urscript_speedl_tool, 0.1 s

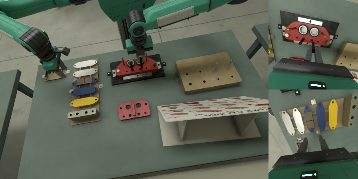R -413 588 418, 0 100 0, 14 0 -99, 41. L -35 603 475, 0 100 0, 99 0 14, 11. Base. Camera 1541, -10 89 45, 99 11 0

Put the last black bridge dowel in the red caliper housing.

speedl(in_tool([0.000, 0.000, 0.000, 0.00, 0.00, 0.00]), a=5) # right
rq_move(160) # right
speedl(in_tool([0.013, -0.018, 0.022, 0.00, 0.00, 0.00]), a=5) # left
rq_move(255) # left
set_base([0.000, 0.000, 0.00])
